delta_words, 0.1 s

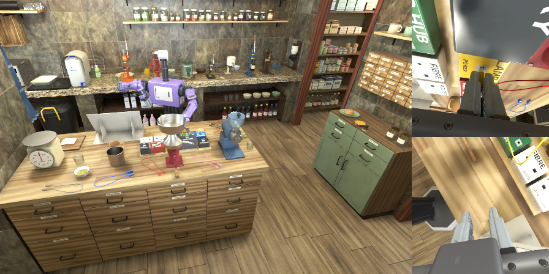R -477 858 1879, 41 91 -5, -13 0 -99, 27. L -268 1020 1590, -53 84 -11, 21 0 -98, 8. Base. Camera 1128, 1 53 85, 100 -1 0

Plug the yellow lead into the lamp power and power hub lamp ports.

R right 0 L down 7 close 8 B500500500
